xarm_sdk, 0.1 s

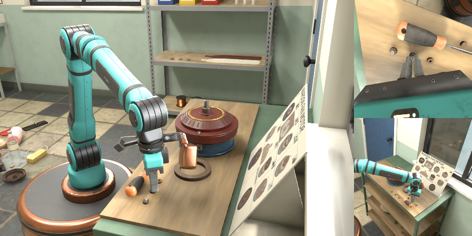R 573 -531 33, 0 0 -100, -40 92 0, 8. Base. Camera 832 -1323 620, -21 89 -41, 98 21 -4
arm.set_servo_cartesian([573.0, -530.5, 33.0, -180.0, 0.2, -156.5])
arm.set_gripper_position(62)
base.move(0.0, 0.0, 0.0)

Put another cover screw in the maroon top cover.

arm.set_servo_cartesian([572.2, -530.2, 42.4, -180.0, 0.2, -156.5])
arm.set_gripper_position(47)
base.move(-0.1, 0.1, 0.0)
